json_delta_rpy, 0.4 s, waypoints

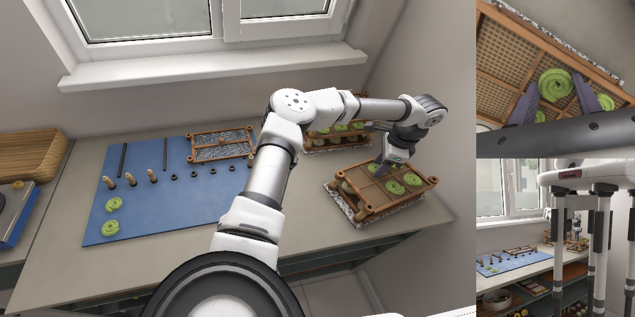R 573 -528 857, -1 0 -100, 83 -55 0, 47. Base. Head -10 50. Camera 246 -13 1402, 63 -11 -77, -18 -98 0

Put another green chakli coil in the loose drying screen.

{"arm": {"position": {"x": 0.2, "y": 1.0, "z": 10.0}, "grip": 0.46}, "base": {"forward": -0.1, "left": 0.0, "turn_left": 0.0}}
